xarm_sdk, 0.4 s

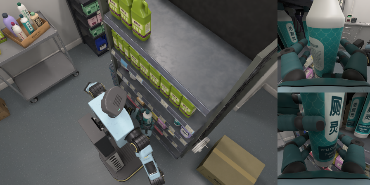R 286 -57 65, 71 70 -1, 70 -71 0, 55, tips 19 -36 131, 19 35 131, -19 35 131, -19 -35 131. L 288 -58 141, 49 -87 0, -87 -49 1, 81, tips 19 49 131, 19 -48 131, -19 -48 132, -19 48 131. Base. Camera -105 -503 1655, 28 39 -88, 78 -63 -3
right.set_servo_cartesian([286.3, -56.8, 65.1, -161.6, -89.6, 26.4])
right.set_gripper_position(416)
right.move_thumb(18.7, -35.7, 130.7)
right.move_index(18.6, 35.2, 130.9)
right.move_middle(-18.6, 35.4, 130.8)
right.move_ring(-18.6, -35.2, 131.0)
left.set_servo_cartesian([287.6, -58.5, 140.5, 121.3, -89.6, -2.0])
left.set_gripper_position(613)
left.move_thumb(18.7, 48.9, 130.9)
left.move_index(18.6, -47.9, 131.4)
left.move_middle(-18.6, -47.7, 131.5)
left.move_ring(-18.6, 48.1, 131.4)
base.move(0.0, 0.0, 0.0)

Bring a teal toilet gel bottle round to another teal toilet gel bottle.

right.set_servo_cartesian([286.6, -56.4, 68.0, -156.5, -89.7, 21.3])
right.set_gripper_position(303)
right.move_thumb(18.8, -12.8, 125.5)
right.move_index(18.6, 0.0, 119.3)
right.move_middle(-18.6, 1.2, 120.0)
right.move_ring(-18.6, 0.7, 119.4)
left.set_servo_cartesian([279.2, -43.2, 140.8, 128.2, -89.6, -8.9])
left.set_gripper_position(609)
left.move_thumb(18.7, 47.9, 130.9)
left.move_index(18.6, -48.3, 131.3)
left.move_middle(-18.6, -48.1, 131.4)
left.move_ring(-18.6, 48.4, 131.4)
base.move(0.0, -0.1, 0.0)
